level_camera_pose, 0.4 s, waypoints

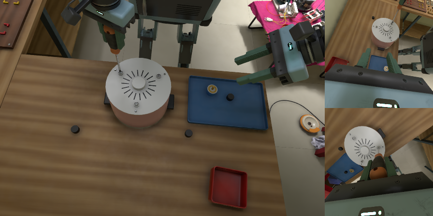R -96 439 378, 0 100 0, -87 0 49, 33. L 216 407 279, -71 71 4, 6 0 100, 46. Base. Camera 730, 6 92 40, 100 -7 0
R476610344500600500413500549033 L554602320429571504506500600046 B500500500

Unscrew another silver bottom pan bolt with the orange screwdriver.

R476611344500600500441500581000 L554602320429571504506501600046
